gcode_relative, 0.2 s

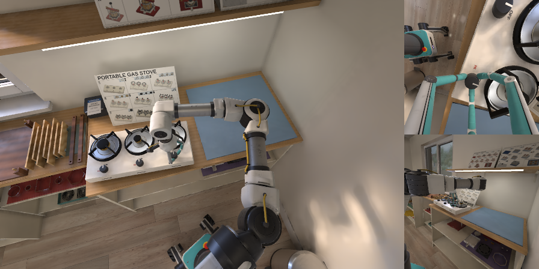R 512 -175 892, 0 -4 -100, 80 -60 2, 28, tips 0 -19 198, 17 11 198, -18 11 199. Base. Head -39 60. Camera 134 -50 1766, 38 -31 -87, -63 -77 0

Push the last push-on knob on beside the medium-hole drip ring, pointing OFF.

G91 G1 X-0.1 Y0.3 Z-8.2 A0.0 B0.0 C0.0 S13.1
